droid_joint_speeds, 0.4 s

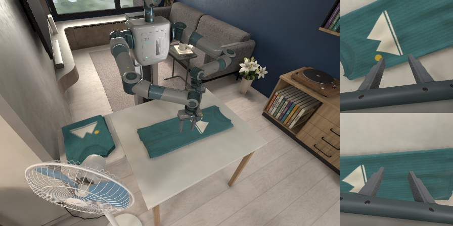R joints 82 13 -88 64 -94 89 -114, 715 -64 131, -7 0 -100, -27 -96 2, 65. L joints 76 30 -85 111 74 -91 65, 558 98 133, 7 0 -100, -27 -96 -2, 63. Torso joints 702. Base. Camera 1283 -525 968, -62 37 -70, 48 87 3

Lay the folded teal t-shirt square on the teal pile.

[-0.06, -0.20, -0.03, -0.17, -0.04, -0.07, -0.24, 0.49, -0.06, -0.20, -0.07, -0.10, -0.10, 0.04, 0.38, 0.51, -0.003, 0.000, 0.000, 0.000]
